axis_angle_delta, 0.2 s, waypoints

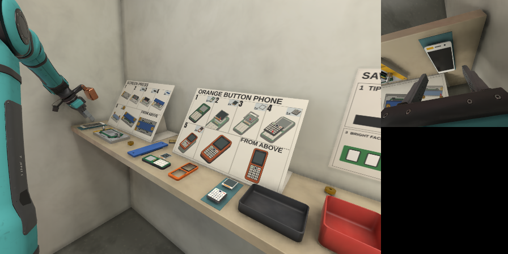R 714 457 60, 53 -21 -82, 37 93 0, 77. Camera -39 -373 319, 92 28 -28, 30 -95 5

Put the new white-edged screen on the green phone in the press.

position: 1.1 -0.2 -2.0; gripper: 7.8
